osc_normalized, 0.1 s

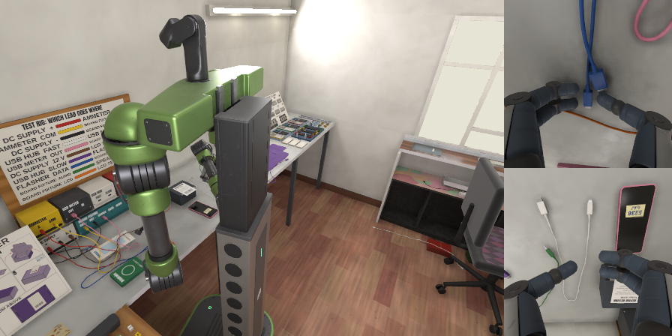R 258 -449 928, 0 0 -100, 18 98 0, 28, tips 0 -23 129, 12 22 130, -12 22 130. L 343 -52 803, -11 -3 -99, 93 -35 -9, 23, tips 0 20 130, 12 -20 130, -12 -20 131. Base. Camera -372 690 1757, 28 -82 -50, -94 -33 2

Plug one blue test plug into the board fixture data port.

[0.000, 0.000, 0.000, 0.000, 0.000, 0.000, 0.55, 0.000, 0.000, 0.000, 0.000, 0.000, 0.000, 0.000, 0.000, 0.000, -0.001, -0.011, -0.018, -0.016, -0.014, 0.000, 0.63, 0.000, 0.000, 0.000, 0.000, 0.000, 0.000, 0.000, 0.000, 0.000, 0.000, 0.000, 0.000]
